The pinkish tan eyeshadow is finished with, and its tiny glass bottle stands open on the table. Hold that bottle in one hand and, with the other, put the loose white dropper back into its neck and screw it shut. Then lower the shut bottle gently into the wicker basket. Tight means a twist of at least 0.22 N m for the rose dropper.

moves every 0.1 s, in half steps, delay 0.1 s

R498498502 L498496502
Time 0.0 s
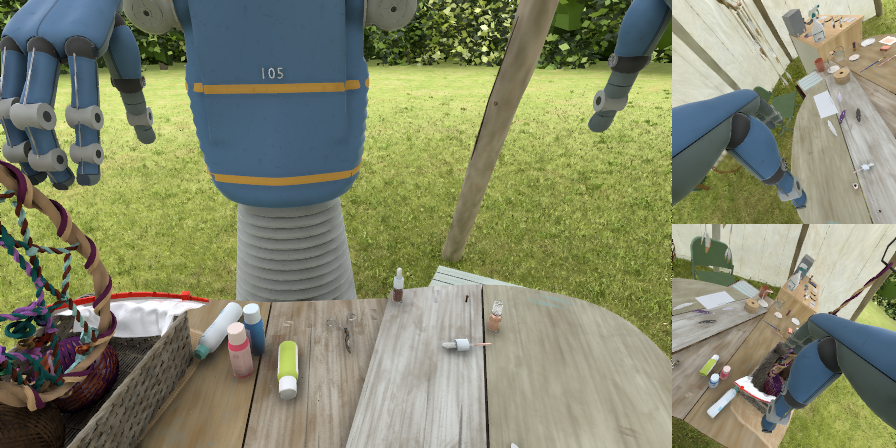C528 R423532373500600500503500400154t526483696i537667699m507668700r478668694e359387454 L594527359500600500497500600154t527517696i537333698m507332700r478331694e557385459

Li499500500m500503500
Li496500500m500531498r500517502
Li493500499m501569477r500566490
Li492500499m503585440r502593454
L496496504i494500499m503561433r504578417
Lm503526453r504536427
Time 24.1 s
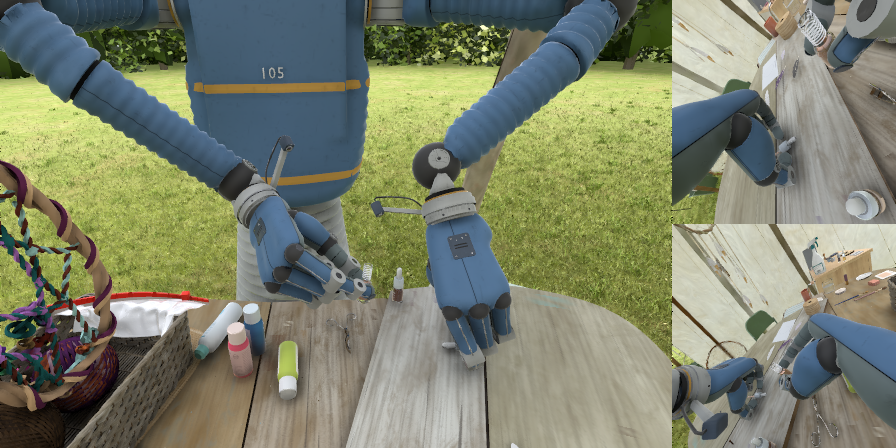C528 R508591372586550487485500401000t519560695i532597700m511572602r482568591e380487400 L554620366526597500501500600019t530456676i531393678m511430619r481436607e616489441

L498512502
L498496502
hold
hold
Li500500501
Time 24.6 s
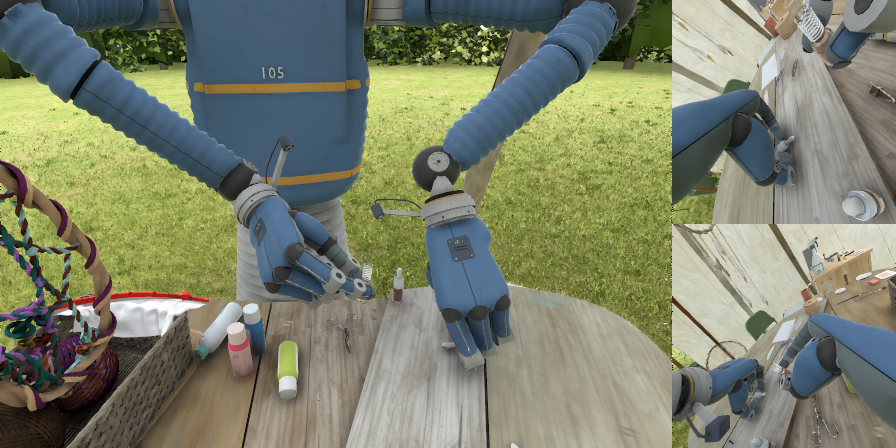C528 R508591372586550487485500401000t519560695i532597700m511572602r482568591e380487400 L554621366526597499501501600019t530456676i531394678m511430619r481436607e616490441

hold
hold
Lt500499500i500501501
Lt500495500i501505500
hold
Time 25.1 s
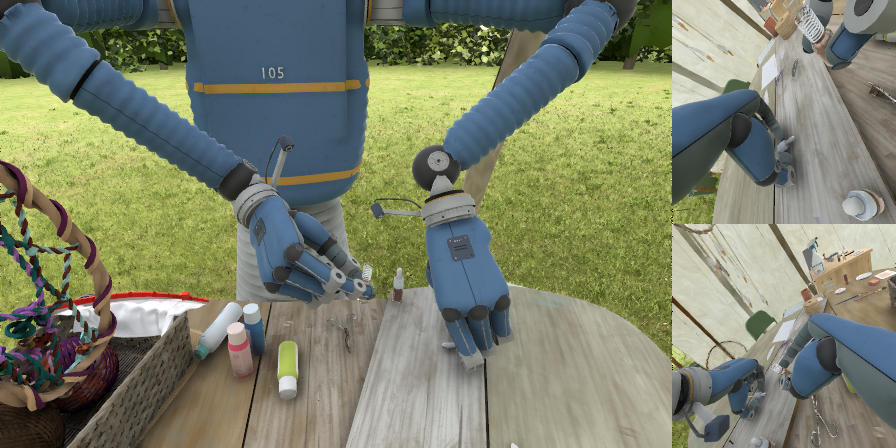C528 R508591372586550487485500401000t519560695i532597700m511572602r482568591e380487400 L553621366526597499501501600017t530455676i531395679m511430619r481436607e616489441

Li501506500
Lt500498500i500505500
Lt500498500i500505500
Lt500498500i501505500
Lt500497500i501505500
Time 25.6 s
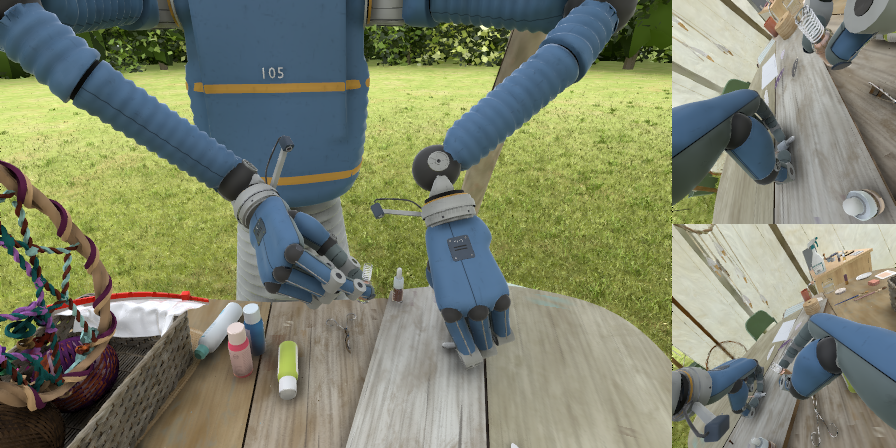C528 R508591372586550487485500401000t519560695i532597700m511572602r482568591e380487400 L553621366526597499501500600007t530450676i532403679m511430619r481436607e616489441

Lt500496500i501505500
Lt500496500i500505500
Lt500500499i499500500
Lt500498498i500502498m500500499r500500498
Lt501495497i501505497m500501495r500500495
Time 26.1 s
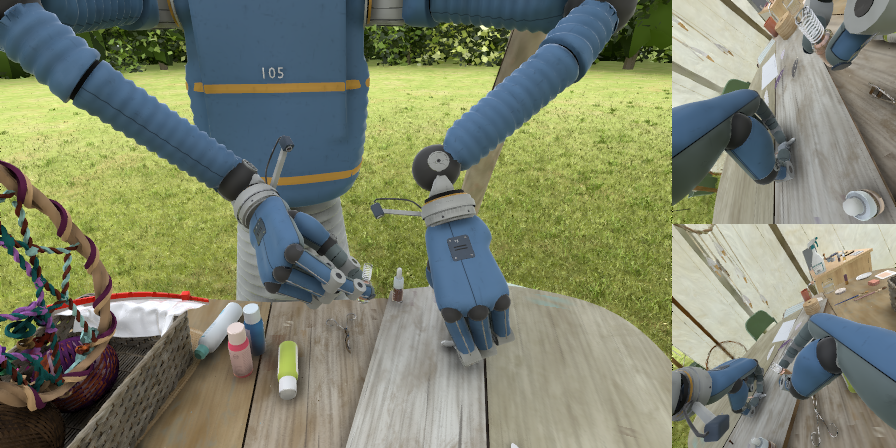C528 R508591372586550487485500401000t519560695i532597700m511572602r482568591e380487400 L553621366526597499501500600004t530448676i533407678m511430619r481436606e616489441

Lt501493497i502507496
Li501507497m500501495r500500495
Lt501493498i501507497m500500495r500500495
Li501507498m500500495
Lm500500495r500499496
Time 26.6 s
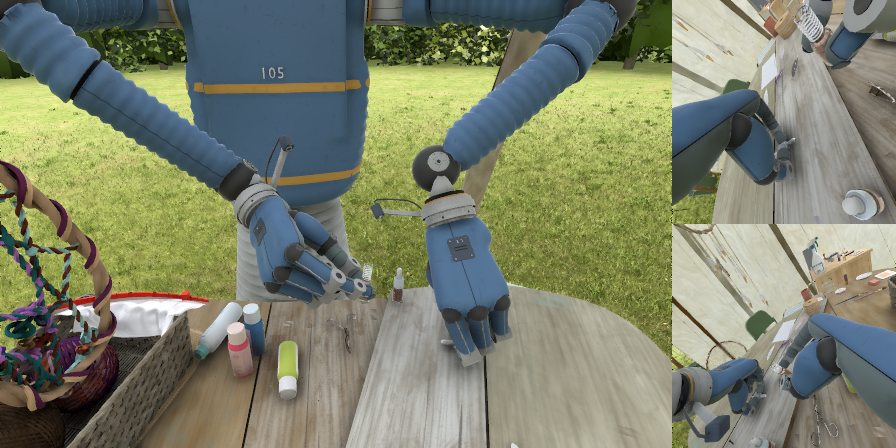C528 R508591372586550487485500401000t519560695i532597700m511572602r482568591e380487400 L554621367526597500501500600001t529446675i533409678m511431611r482435598e616490441

Lt501493498m500500495r500499496
hold
Lm500500495r500499496
hold
R498496502502500498500 L498480502m500499497r500498497
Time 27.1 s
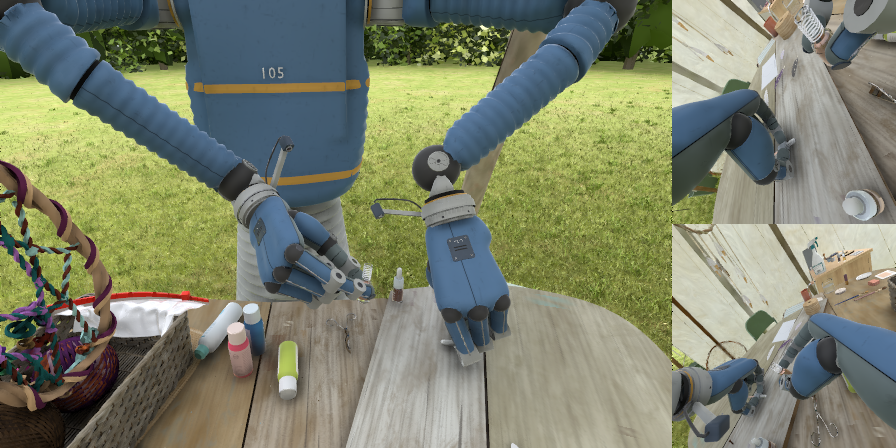C528 R508591372586550487485500401000t519560695i532597700m511572602r482568591e380487400 L553621366526597499501500600001t529446675i533409678m511431603r481434592e616489441

R498496502508500496500 L496456502500500502500m500498498r500498498
R498496502512500494500 L490428504500498512500
R498498502516500492500 L480412508500496528500e545462553
R496498502516500492500 L474408510500494540500e557470573
R496498502516500492500 L468412512499494550500
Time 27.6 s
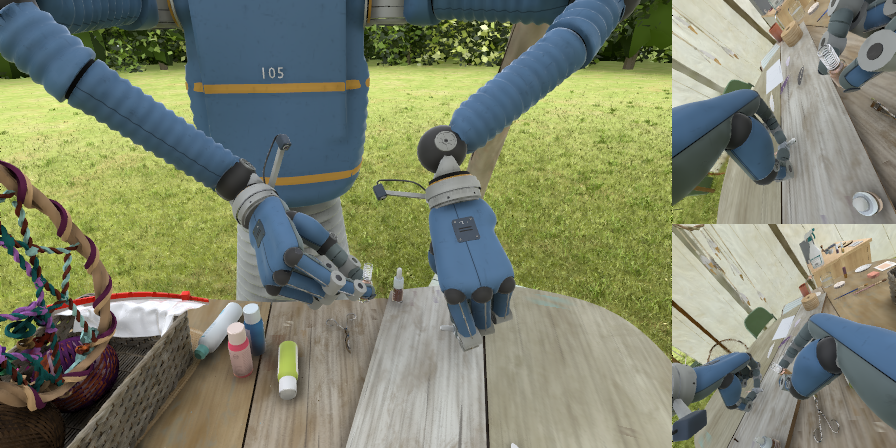C528 R508591372588548491486508401000t519560695i532597700m511572602r482568591e377487400 L551609367516599499499501600002t529446675i533409678m511429601r481432590e622484448

R498496502516500492500 L466416512499496552500
R498496502516500492500 L466420512499496554500
R498498502516500492500 L464422512499496554500
R496498500516500492500 L466422512499494554500
R496498502516500492500 L466424512499494554500
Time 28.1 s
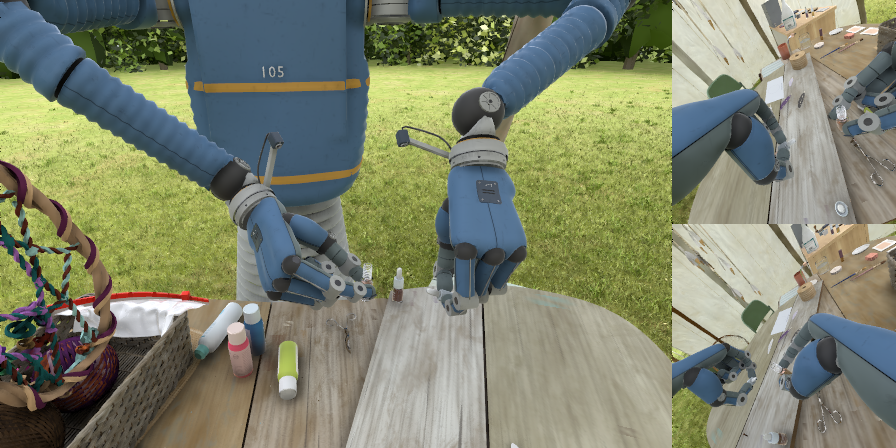C528 R508590373590543496486519403000t519560695i532597700m511572602r482568591e373488400 L542595369482598499496500600002t529446675i533409678m511429601r481432590e633480464

R496498502516500492500 L464424512499494556500
R498496502512500494500 L464424512499494556500e527504564
R498496502508500496500 L464426512499494556500e523510560
R498496502 L464428512497494554500
L464430512497494554500
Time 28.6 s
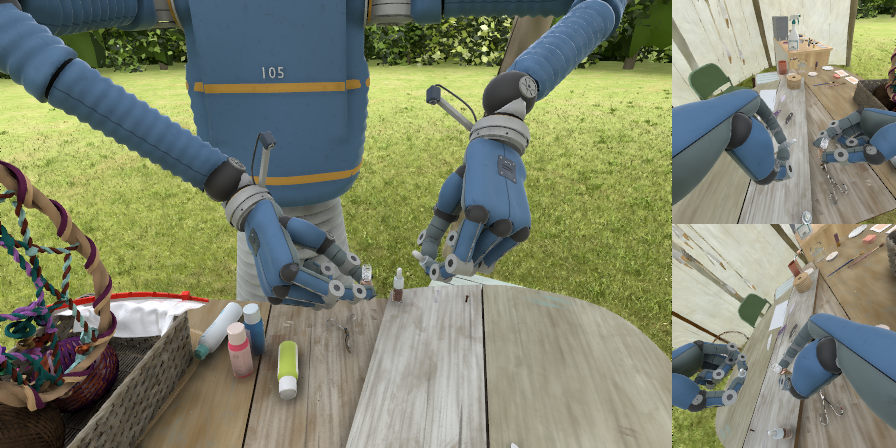C528 R508590373592540499487528405000t519560695i532597700m511572602r482568591e370488401 L534580371448586498493498600002t529446675i533409678m511429601r481432590e638481478

L462430512497494554500
L460434514499494554500
L462446512499494550500
L466466508500496542500
L468482504500496532500
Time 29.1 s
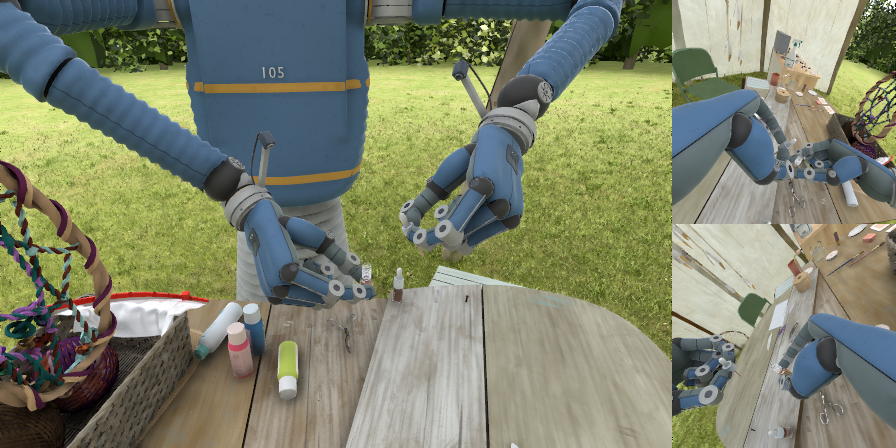C528 R508590373592540499487528405000t519560695i532597700m511572602r482568591e370488401 L525567372423564495490496599002t529446675i533409678m511429601r481432590e641483485

L470494502500498528500
L470496502500498524500
L474498502500498522500
L476502502500496520500
L476504502500496520500
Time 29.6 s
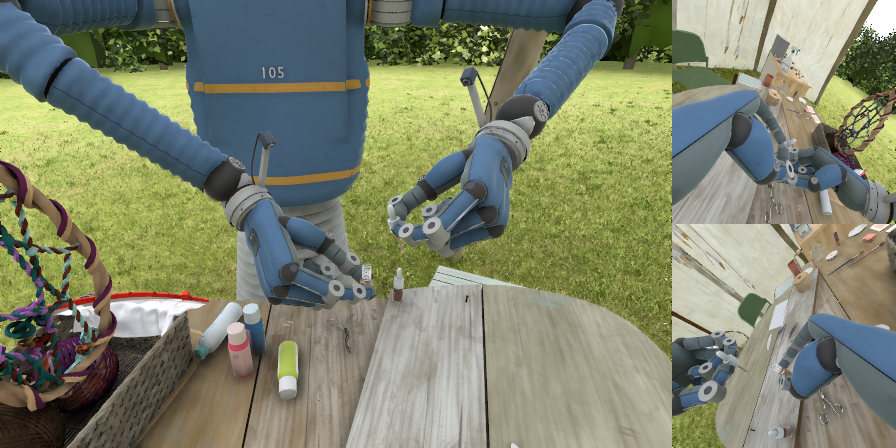C528 R508590373592540499487528405000t519560695i532597700m511572602r482568591e370488401 L520566372414550494490494599002t529446675i533409678m511429601r481432590e640491485

L474504500500496520500
L474504500498496522500
L472504500498496522500
L470506500498496524500
L468506500500496526500
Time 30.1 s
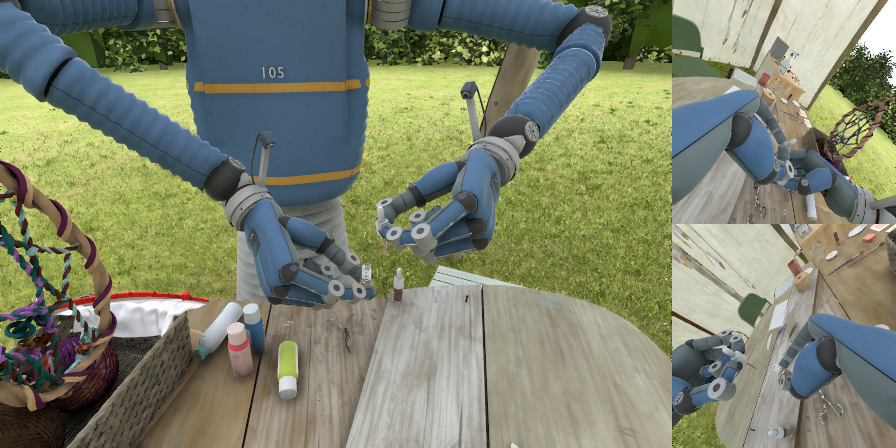C528 R508590373592540499487528405000t519560695i532597700m511572602r482568591e370488401 L515567372408538493489493599002t529446675i533409678m511429601r481432590e638504487

L468506500500496526500
L476504500500496520500t503493498i501507496m500499500r500499500
hold
hold
hold
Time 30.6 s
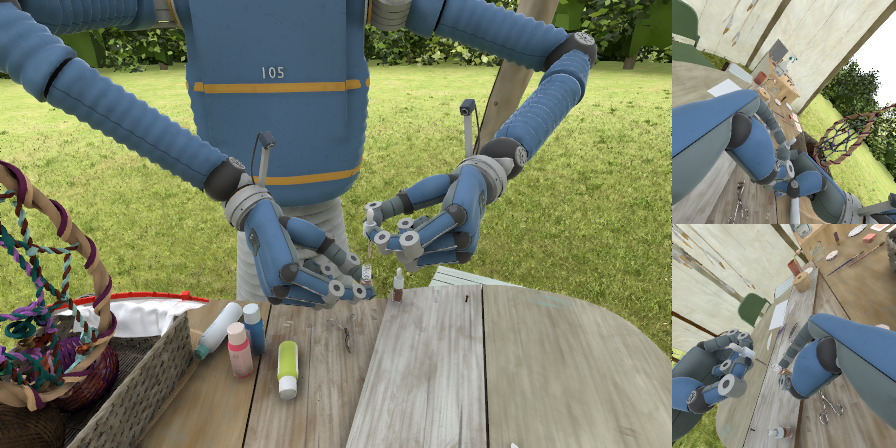C528 R508590373592540499487528405000t519560695i532597700m511572602r482568591e370488401 L510567371404527491489492599002t530446676i533409678m511428601r481431590e636514489

hold
hold
hold
hold
hold
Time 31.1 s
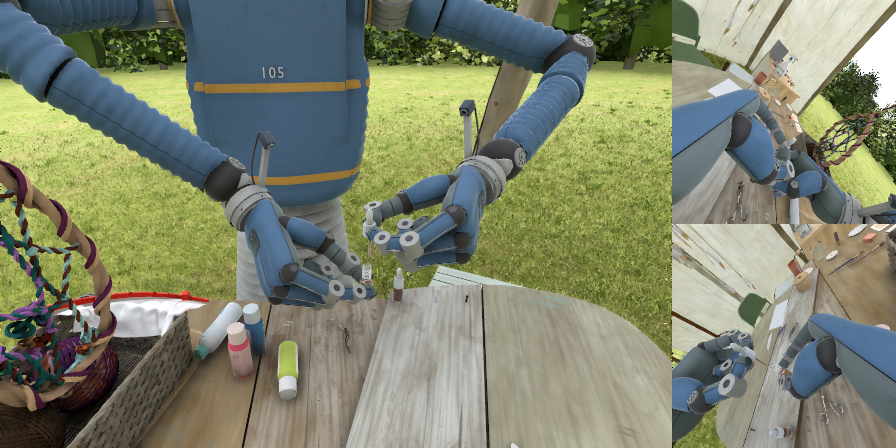C528 R508590373592540499487528405000t519560695i532597700m511572602r482568591e370488401 L510567371404526491488492599002t530446676i533409678m511428601r481431590e636514489

L494496502
hold
hold
hold
hold
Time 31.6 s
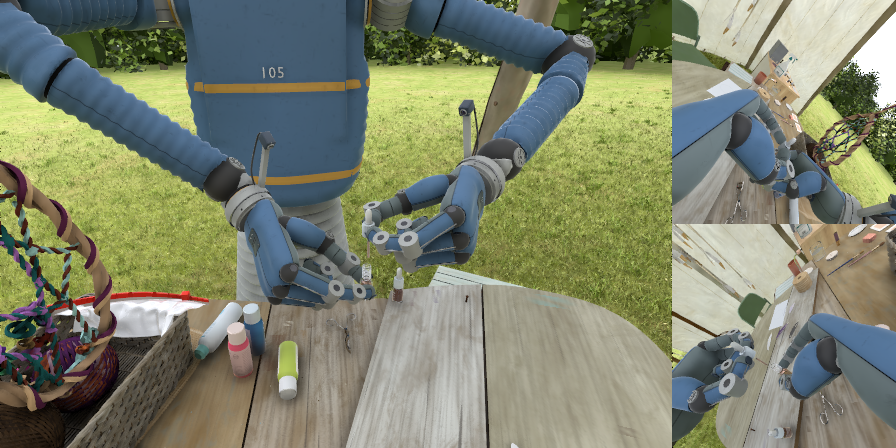C528 R508590373592540499487528405000t519560695i532597700m511572602r482568591e370488401 L510567371404526491488492599002t530446676i533409678m511428601r481431590e636515489

L498498504
L496502502
L494504500
L492506498498500502500
L492508498
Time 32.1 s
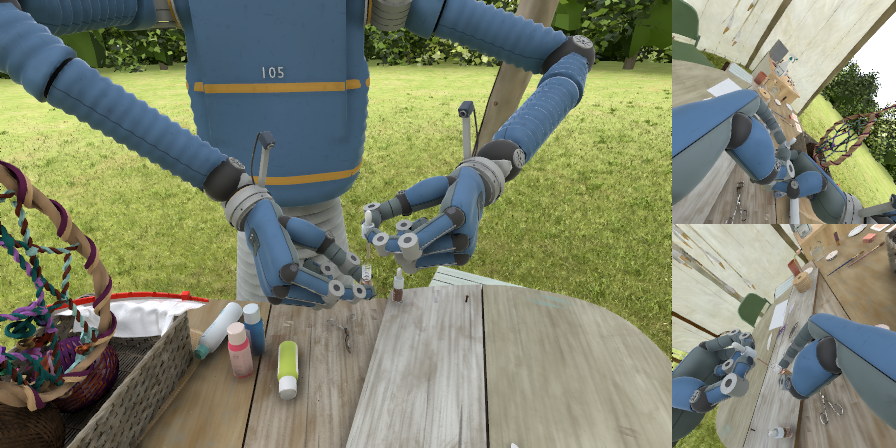C528 R508590373592540499487528405000t519560695i532597700m511572602r482568591e370488401 L510568371404526491488492599002t530446676i533409678m511428601r481431590e635515489

L494510500
L496510502
L496510504
L498512504t501494498i501506497
L498514504t501497499i501504498m500500499
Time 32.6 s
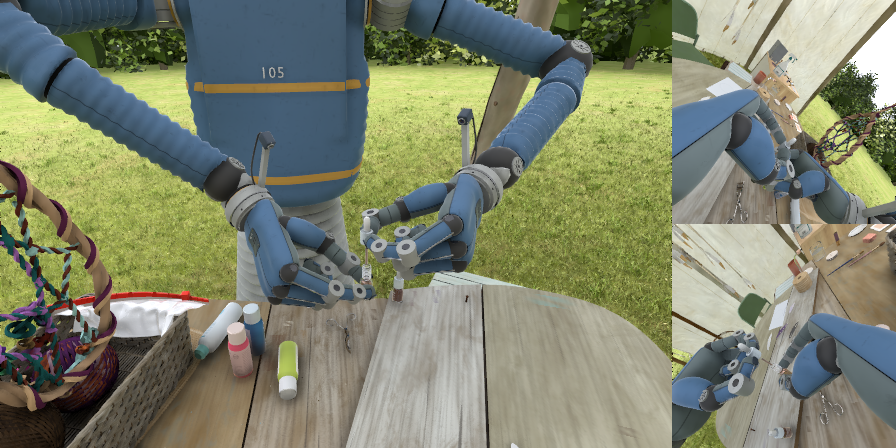C528 R508590373592540499487528405000t519560695i532597700m511572602r482568591e370488401 L509571370404525491489493599002t530446676i533409678m511428601r481431590e634518488

L498514504t500498500i500503499
L498514504m500500501
L496512504r500501501
L496512504
L496512504
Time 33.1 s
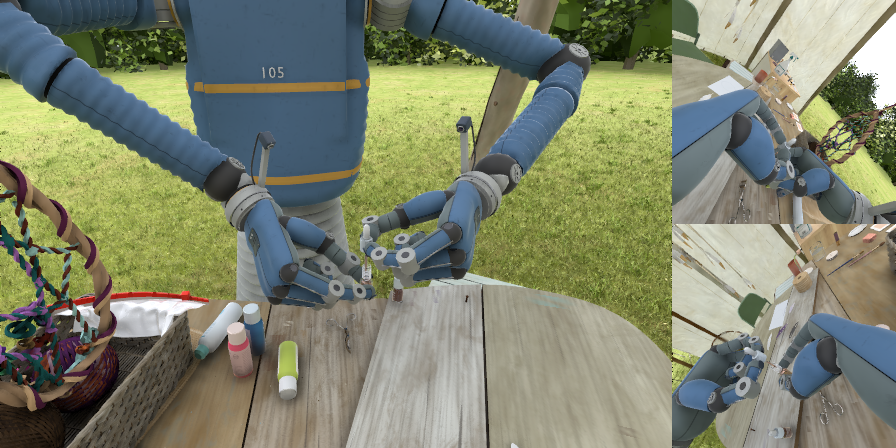C528 R508590373592540499487528405000t519560695i532597700m511572602r482568591e370488401 L509574370404525491489493599003t530447676i533408678m511428602r481432591e634520488

L498512504
L498512504
L498514504
L498514504
L498514504
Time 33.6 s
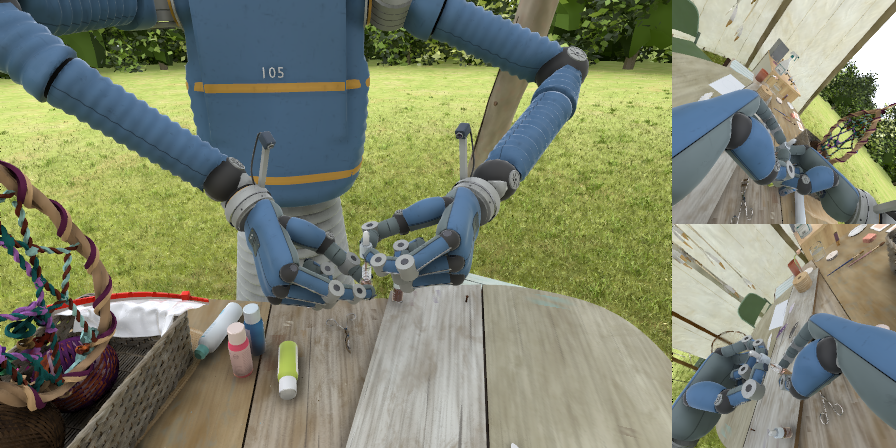C528 R508590373592540499487528405000t519560695i532597700m511572602r482568591e370488401 L509577371404525491489493599003t530447676i533408678m511428602r481432591e633521488

L498512504
L496512504
L496510504
L496508502
L498506502
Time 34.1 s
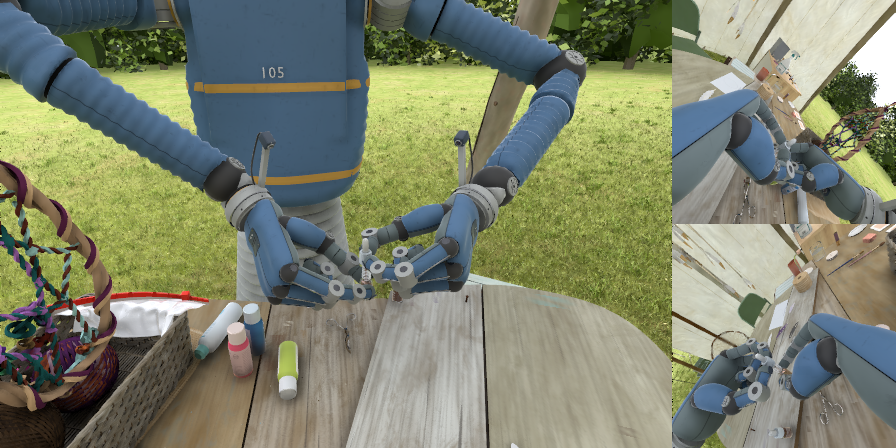C528 R508590373592540499487528405000t519560695i532597700m511572602r482568591e370488401 L509580371404525491489493599003t530447676i533408678m511428602r481432591e632523488

L498506502
L498506504
L498506504
L498506504
L498506504
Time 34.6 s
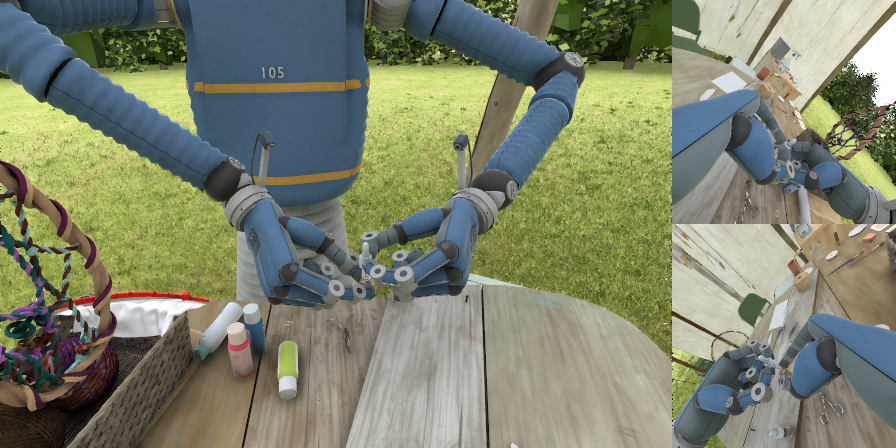C528 R508590373592540499487528405000t519560695i532597700m511572602r482568591e370488401 L509582371404525491488493599003t530447676i533408678m511428602r481432591e632524488

L498508504e496498484
L498510504t501496499i501504498
R498496502 L498494502t501495498i501505497e498498492
Lt500495498r500499499
Lm500500499
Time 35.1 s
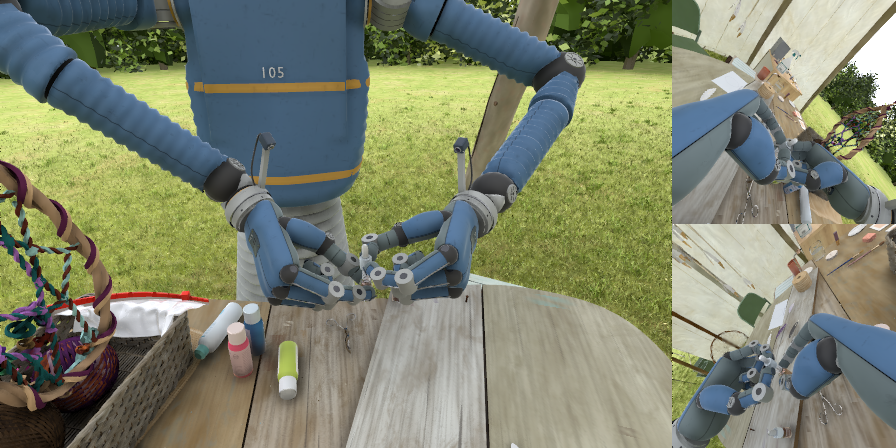C528 R509591373592540500487528405000t519560695i532597700m511572602r482568591e370488401 L510582371404525491488493599003t531447676i533409678m511428602r481432591e632523488

Li501504498
hold
hold
Lt500497499i500503499
Le500494486
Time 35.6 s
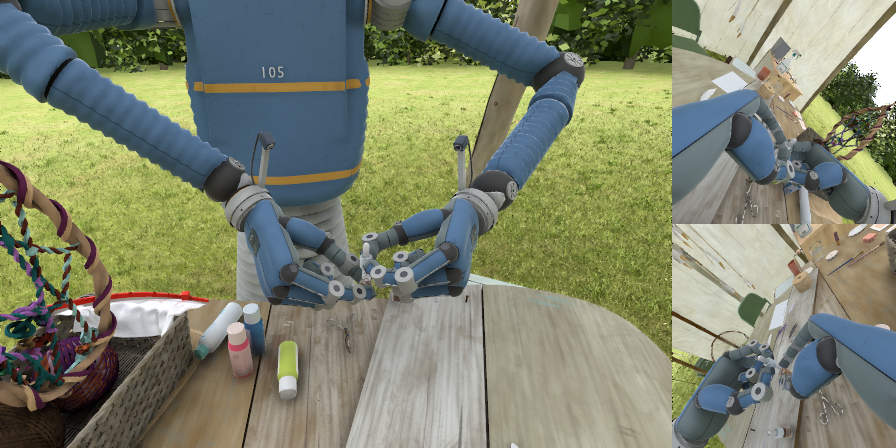C528 R508591373592540499487528405000t519560695i532597700m511572602r482568591e370488401 L510582371404526491488493599003t530447676i533409678m511428601r481431590e632524488

L496496504
Le502484478
hold
Le502476472
hold
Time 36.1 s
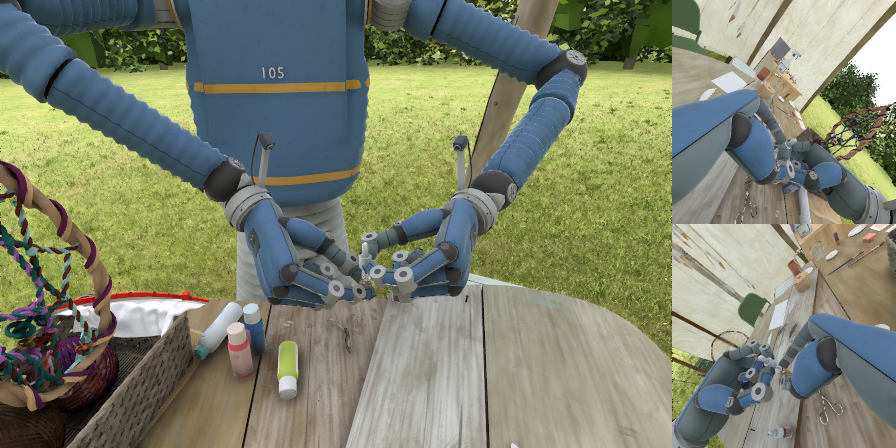C528 R508591373592540499487528405000t519560695i532597700m511572602r482568591e370488401 L509582371404525491488493599003t530447676i533409678m511428601r481431590e632522487

Le500474470
Le500474470
Le500472468
Le500474468
Le500474470
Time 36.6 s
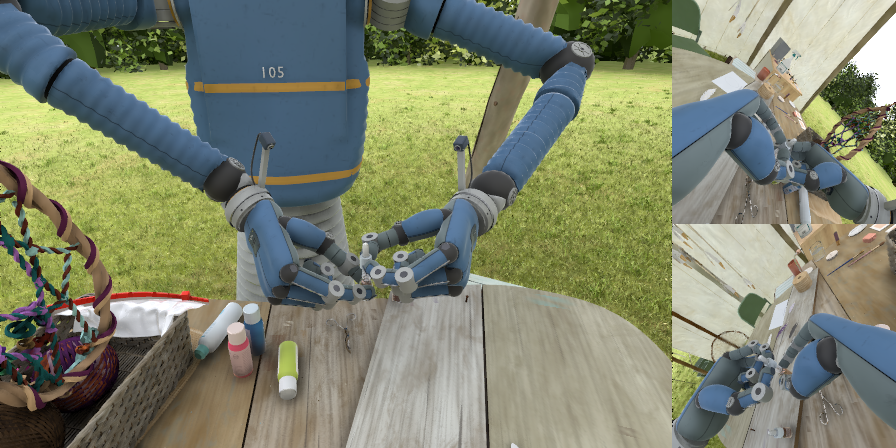C528 R508591373592540499487528405000t519560695i532597700m511572602r482568591e370488401 L510582371404525490488493599003t530447676i533409678m511428601r481431590e633517483

Le498474468
Le498472468
Le498472466
Le498470466
Le496472466
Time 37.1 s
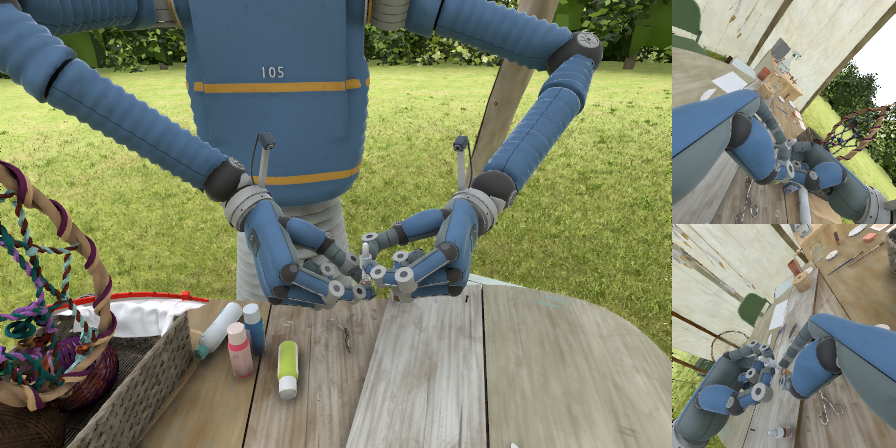C528 R508591373592540499487528405000t519560695i532597700m511572602r482568591e370488401 L509582371404525490488493599003t530447676i533409678m511428601r481431590e633512479

Le496468464
Le494470464
Le494468462
Le492470462
Le492470462
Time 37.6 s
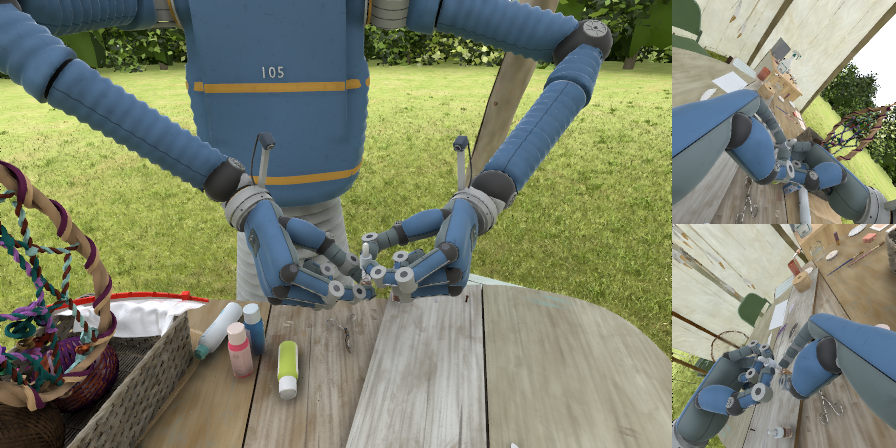C528 R508591373592540499487528405000t519560695i532597700m511572602r482568591e370488401 L510582371404525490488493599003t530447676i533409678m511428601r481431590e633506474

Le490470460
Le490468460
Le488466458
Le486468458
Le485468456
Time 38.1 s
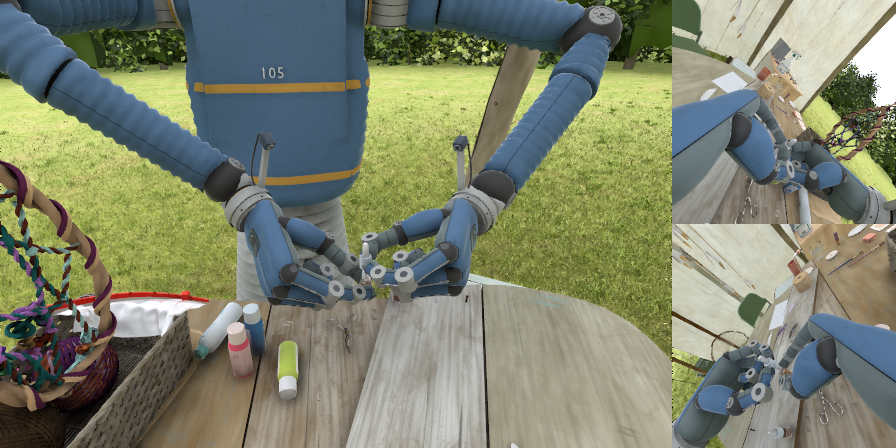C528 R508591373592540499487528405000t519560695i532597700m511572602r482568591e370488401 L510582371404525490488493599003t530447676i533409678m511428601r481431590e632500468

L496498502e483464452
Le481462450
Lt500496499i501504498e481462452
Li501505498e479464452
Lt500495498i501506497e475462448
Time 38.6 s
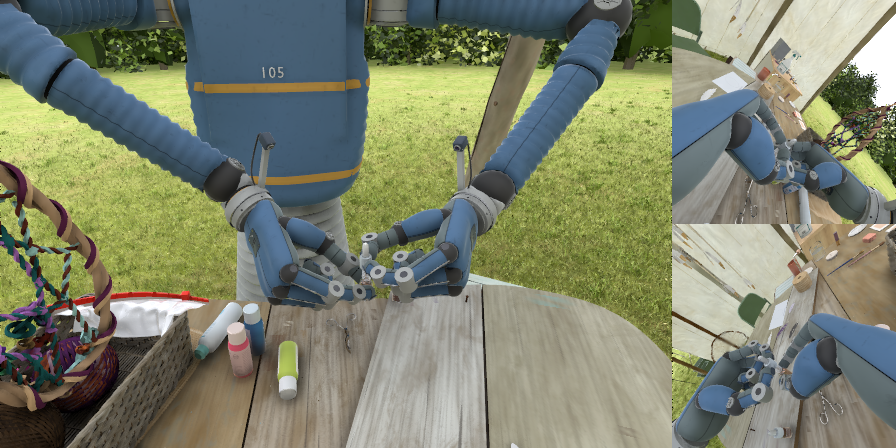C528 R508591373592540499487528405000t519560695i532597700m511572602r482568591e370488401 L509582371404525490488493599003t530447676i533409678m511428601r481431590e630493460

L496496502500500498500t501494498e475462450
L496496504500486498500i501507497e484480470
L496494504500472498500t501493498i501507496e490502486
L496496508500458498500
L498496512500450498500t501492498i501508496
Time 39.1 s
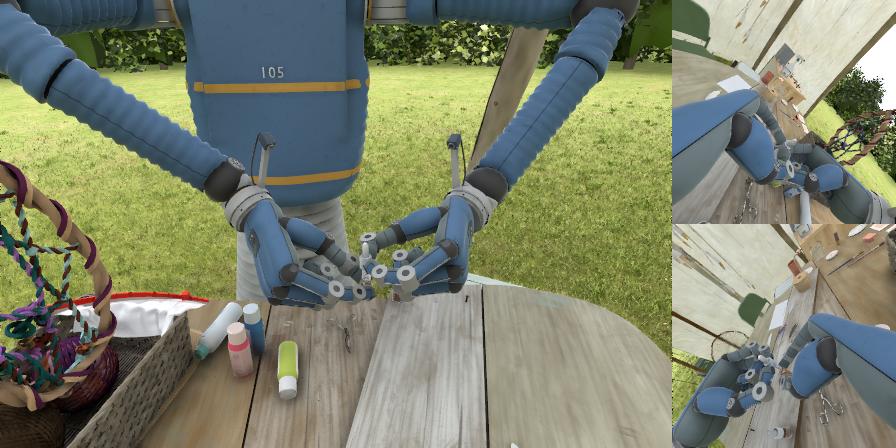C528 R508590373592540499487528405000t519560695i532597700m511572602r482568591e370488401 L510581370406526480477493597002t530446676i533409678m511428601r481431590e628489456

L498498514500448498500
L498500512500454498500
L496502508500480500500
L496500504500510502500
L496498498500536502500
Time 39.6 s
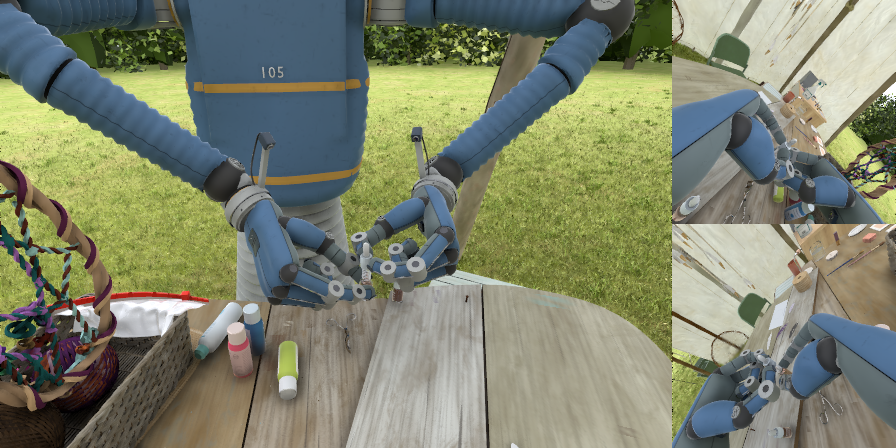C528 R508591373592540499487528405000t519560695i532597700m511572602r482568591e370488401 L510582371414527458455493589001t529446676i533409678m511428601r481431590e626493454

L498496496500550502500
L498498496500552500500
L500500494502552500500
L498502494502552500500
L498502490502552500500
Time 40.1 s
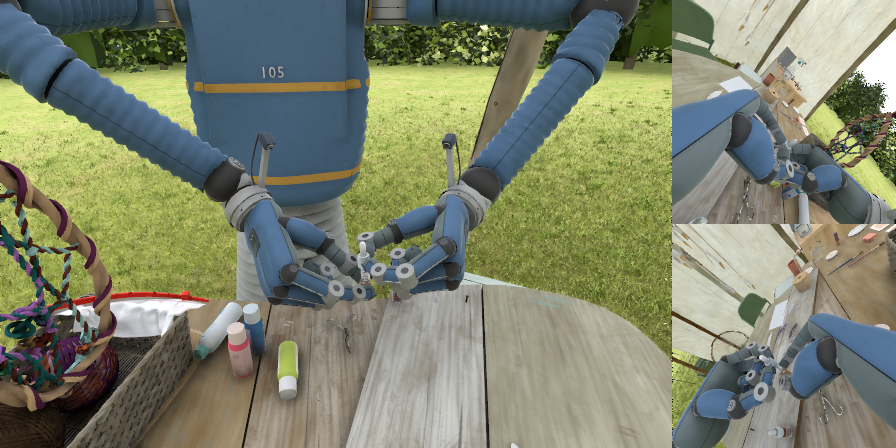C528 R508591373592540499487528405000t518560695i532597700m511572602r482568591e370488401 L509581371404524489487493599001t529446676i533409678m511428601r481431590e627488455

L498502490502550498500
L498500492502546498500
L500498496500520498500
L500498502500490498500
L502496510500464498500
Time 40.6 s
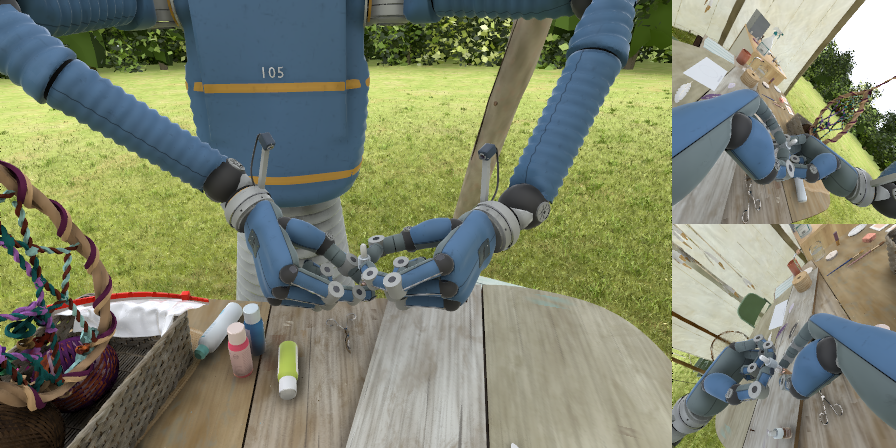C528 R508591373592540499487528405000t519560695i532597700m511572602r482568591e370488401 L509582371404524512510493599001t530446676i533410678m511428601r481431590e620483445

L502496514500454496500
L502498514500462496500
R498496502 L500502510
L498506506
L496508502
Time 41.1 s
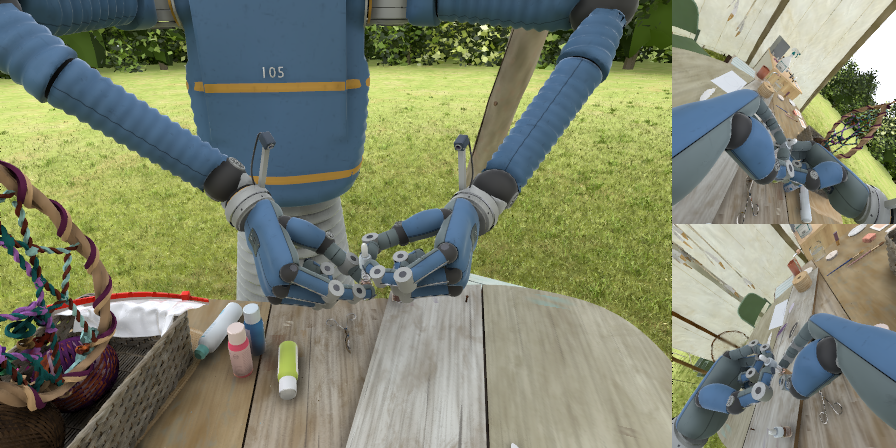C528 R508591373592540499487528405000t518560695i532597700m511572602r482568591e370488401 L509582371404526491488492599001t530446676i533410678m511428601r481431590e628490457

L498510502
R498496502 L498494504
L498492504
hold
hold
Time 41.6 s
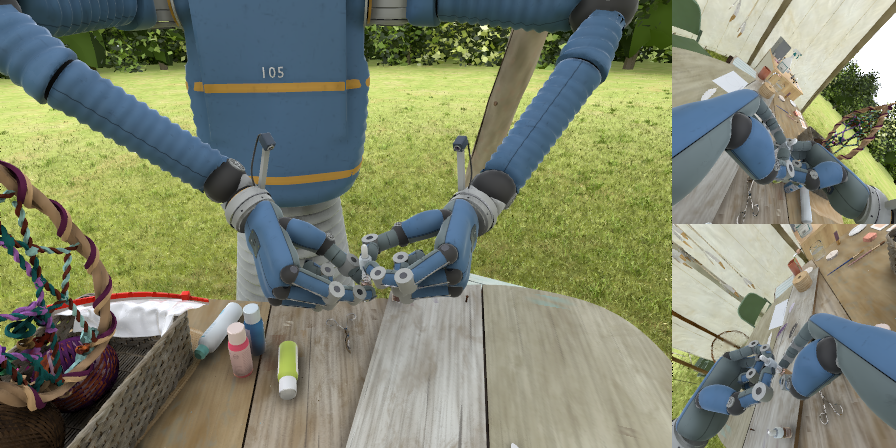C528 R508591373592540500487528405000t518560695i532597700m511572602r482568591e370489401 L510582371404526491488492599001t530446676i533410678m511428601r481431590e628490457

hold
R498498502
L498496502498500504500t501496499i501504498m500500499r500500499
L500494502498500514500t500497499m499500500
L502492502498500518500m500500501r500500501
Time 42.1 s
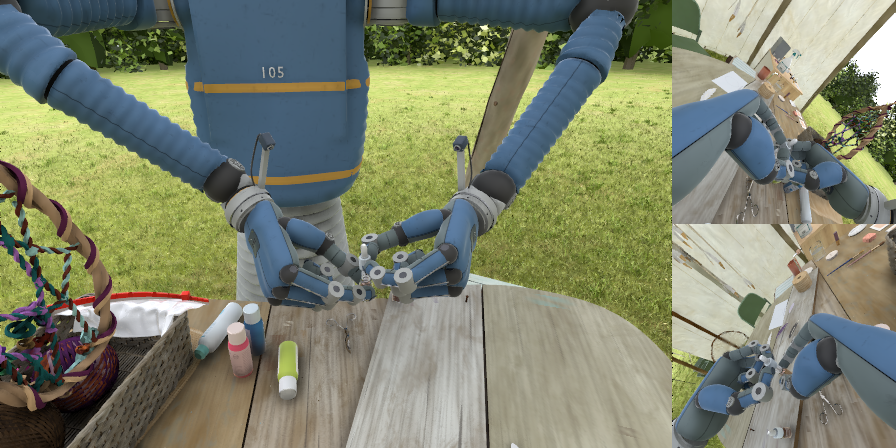C528 R508591373592540499487528405000t518560695i532597700m511572602r482568591e370489401 L510582371404525491489493599001t530446676i533409678m511428601r481431589e628490457

L500490504
R498496502 Lt501495498i501505498
L498494502t501494498
L498500502500498502500i501506497m500500499r500500499
L498504502
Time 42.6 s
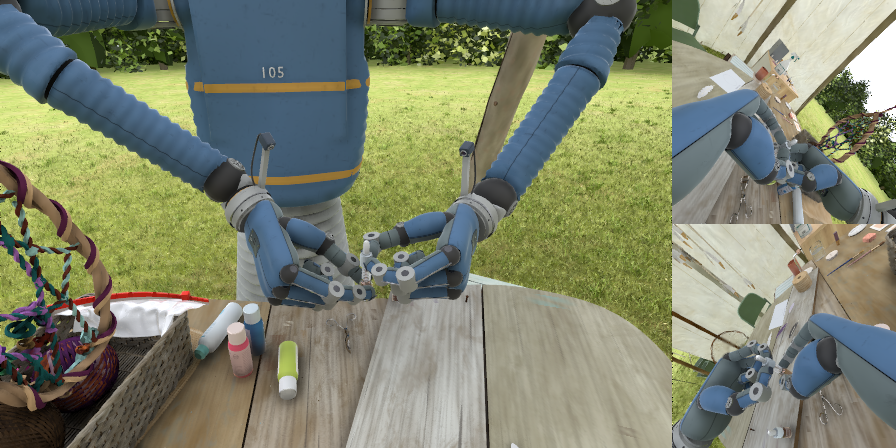C528 R508591373592540499487528405000t518560695i532597700m511572602r482568591e370488401 L510581371402518491489492599001t530446676i533409678m511428602r481431591e627492456

L498508502
L498506502
L498506502
L498506504
L498508504
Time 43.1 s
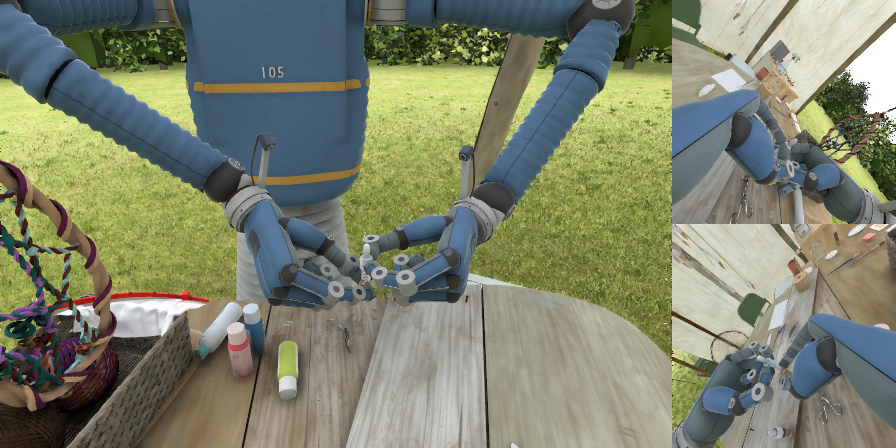C528 R508591373592540499487528405000t518560695i532597700m511572602r482568591e370489401 L510582371402517490489492599001t530446676i533410678m511428601r481431590e626493455

L498510504t500493498i501507497
R498496502 L498494502t500492497i501508496
hold
hold
hold
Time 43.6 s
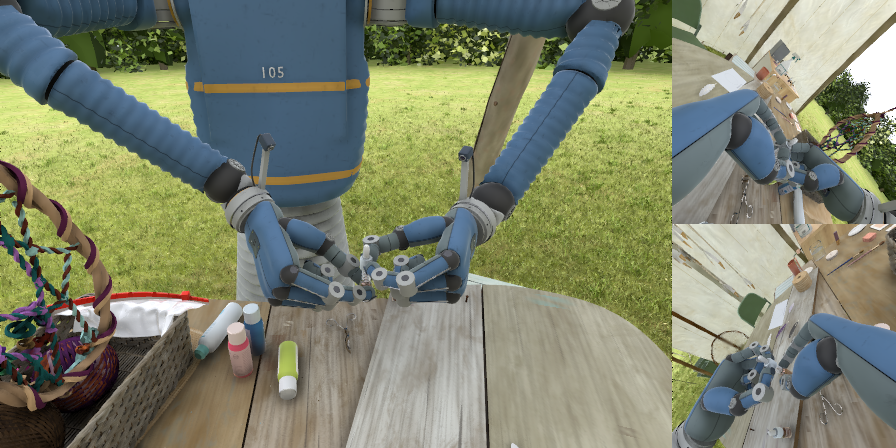C528 R508591373592540499487528405000t518560695i532597700m511572602r482568591e370489401 L510582371402517490488492599001t530446676i533410678m511428601r481431590e627493456

hold
hold
L498496502498494500500t501496498i501504498
L498496502498480498500t500497499
L498496506498466498500m500500501r500500501
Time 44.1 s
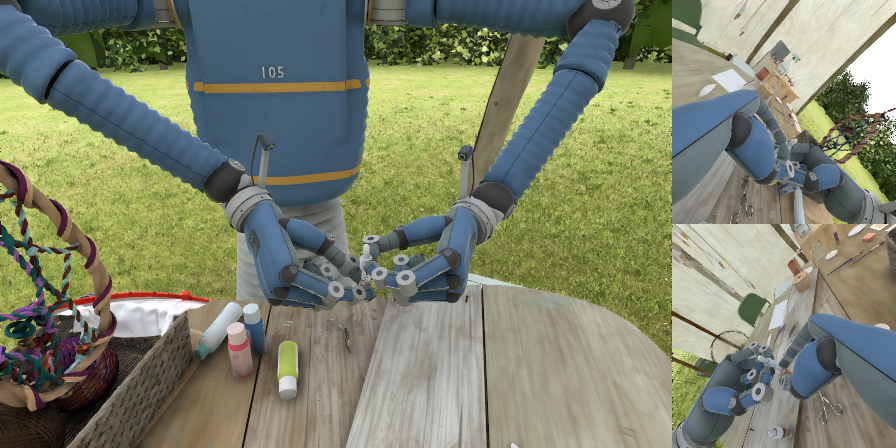C528 R508591373592540499487528405000t518560695i532597700m511572602r482568591e370489401 L510582371402518487486493599002t530446676i533410678m511428601r481431590e627494456

L498496510500454498500t500496499
L498496512500450498500t501495498
L498498514500448498500t501494498i501505498
L498500512500460498500t501493497i501506497r500500499
L498500508500488500500t501492497i501507497m500500499
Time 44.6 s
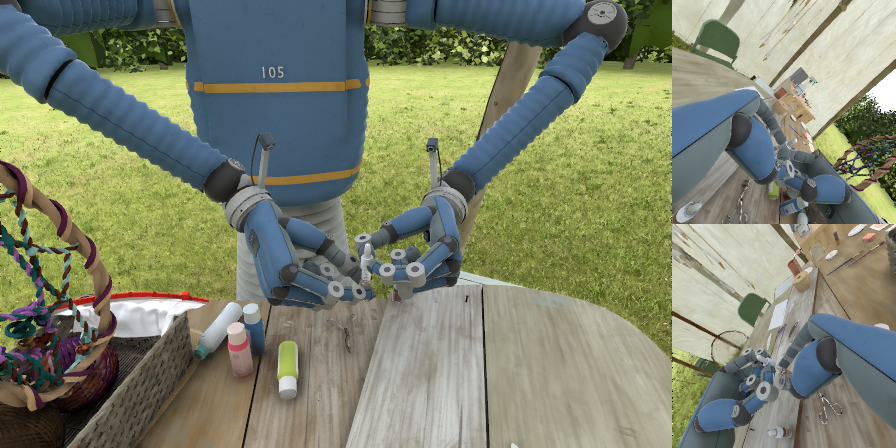C528 R508591373592540499487528405000t518560695i532597700m511572602r482568591e370489401 L510582371412520458456493589002t530446676i533410678m511428602r481431591e627500459

L498498502498518502500
L496496498498542504500
L498498496500552504500t501492497
L498498494500554502500
L498500492502552500500
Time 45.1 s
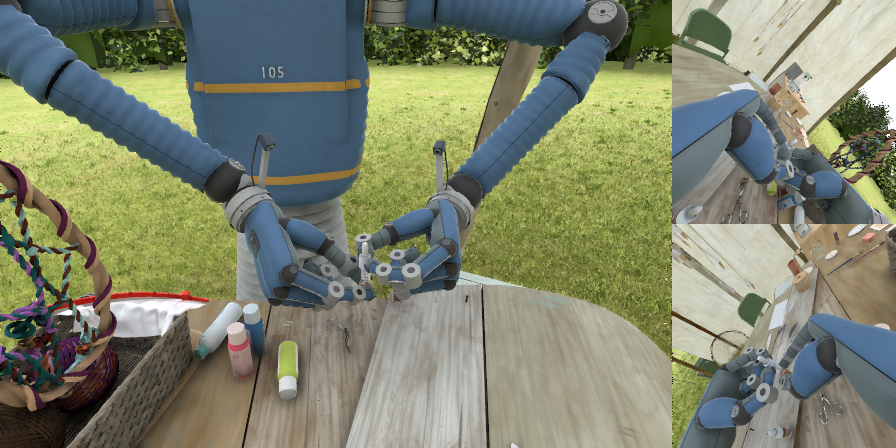C528 R508591373592540499487528405000t518560695i532597700m511572602r482568591e370489401 L509582371404516476475493597001t529446676i533410678m511428601r481431590e628497459

L498500488502552498500
L496502488502552498500
L498500486502552498500
L498500490500540498500
L502498496500512496500
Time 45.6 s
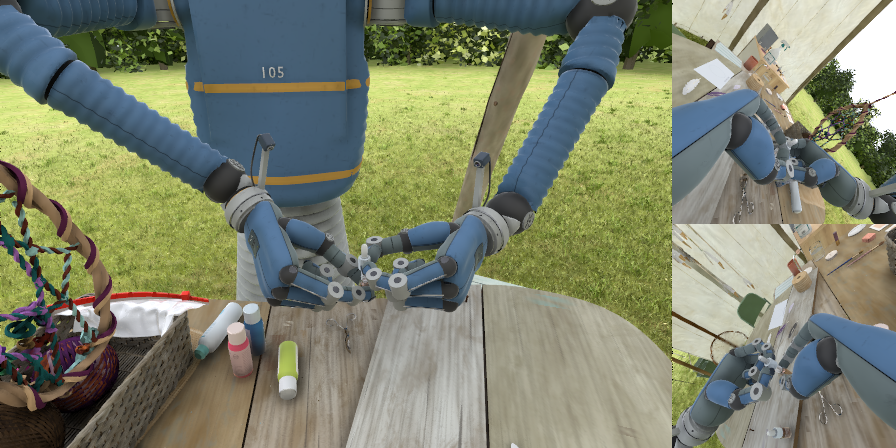C528 R508591373592540499487528405000t518560695i532597700m511572602r482568591e370489401 L509582371402516510509493599001t530446676i533410678m511428601r481431590e621490447

L502498504500482496500
L504496512500460496500
L504496516500456498500
L502500514500466498500e531542558
L500504508
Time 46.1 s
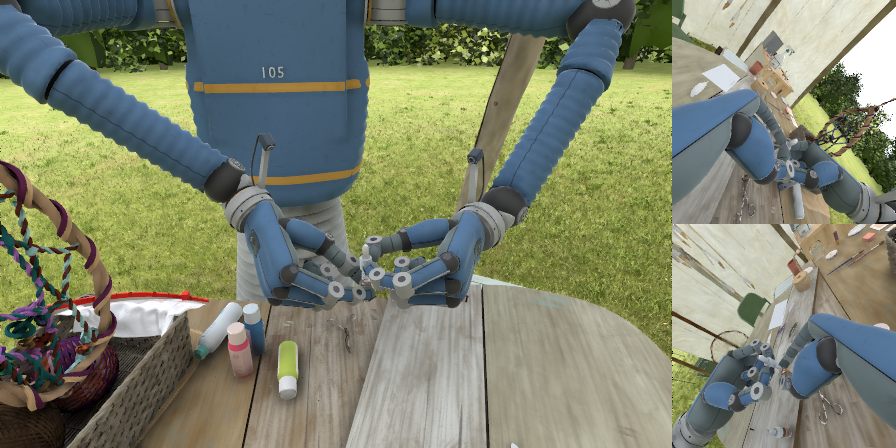C528 R508591373592540499487528405000t519560695i532597700m511572602r482568591e370489401 L510582371402518493492493599001t530446676i533410678m511428601r481431590e627494457

L498508504
L498510502
R498496502 L498496502
hold
hold
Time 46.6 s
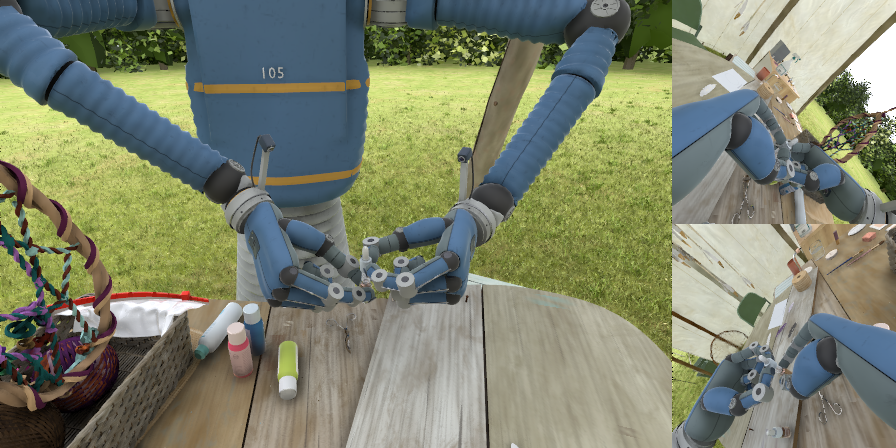C528 R508591373592540500487528405000t518560695i532597700m511572602r482568591e370489401 L510583371402518490488493599001t530446676i533410678m511428601r481431590e628496459

hold
hold
hold
L498498502502500500500t501495499i501504498
L498498502508500502500t500497499i500503498
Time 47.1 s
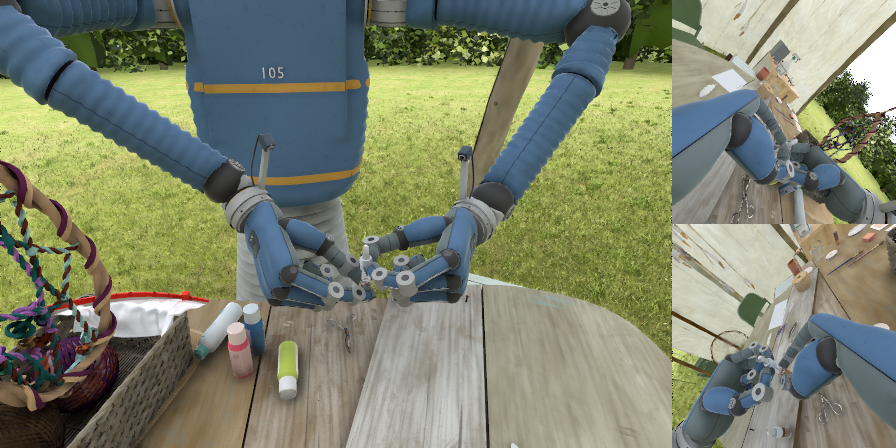C528 R508591373592540499487528405000t518560695i532597700m511572602r482568591e370489401 L510583371402518490488493599001t530446676i533410678m511428601r481431590e628496459

L498498502510496502500m500500501r500500501
L498498504508488502500t500496498
L498498506504478500500t500495498i501504498
L496496510502472498500
L496496508500476498500t501497499
